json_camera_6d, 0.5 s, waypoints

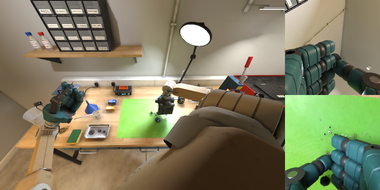R 171 135 809, -1 69 72, 9 72 -69, 0, tips 0 -14 181, 43 8 184, 14 8 184, -14 8 184, -43 8 184. L -358 -18 473, 55 -82 -12, 2 16 -99, 0, tips 0 15 179, 43 -6 183, 14 -6 183, -14 -6 183, -43 -6 183. Camera 731, 0 -71 -70
{"right": {"position": [0.171, 0.135, 0.809], "rotation": [0.996, -0.058, 0.069, 0.090, 0.717, -0.691], "gripper": 0.000, "thumb": [0.000, -0.014, 0.181], "index": [0.043, 0.008, 0.184], "middle": [0.014, 0.008, 0.184], "ring": [-0.014, 0.008, 0.184], "little": [-0.043, 0.008, 0.184]}, "left": {"position": [-0.358, -0.018, 0.473], "rotation": [-0.832, -0.545, -0.107, 0.024, 0.157, -0.987], "gripper": 0.000, "thumb": [0.000, 0.015, 0.179], "index": [0.043, -0.006, 0.183], "middle": [0.014, -0.006, 0.183], "ring": [-0.014, -0.006, 0.183], "little": [-0.043, -0.006, 0.183]}}

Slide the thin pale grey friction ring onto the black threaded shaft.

{"right": {"position": [0.102, 0.078, 0.773], "rotation": [0.805, -0.387, 0.450, 0.586, 0.643, -0.494], "gripper": 0.000, "thumb": [0.000, -0.011, 0.180], "index": [0.043, 0.007, 0.183], "middle": [0.014, 0.007, 0.183], "ring": [-0.014, 0.007, 0.183], "little": [-0.043, 0.007, 0.183]}, "left": {"position": [-0.358, -0.018, 0.473], "rotation": [-0.832, -0.545, -0.107, 0.024, 0.157, -0.987], "gripper": 0.000, "thumb": [0.000, 0.010, 0.178], "index": [0.043, -0.004, 0.182], "middle": [0.014, -0.003, 0.182], "ring": [-0.014, -0.004, 0.182], "little": [-0.043, -0.004, 0.182]}}
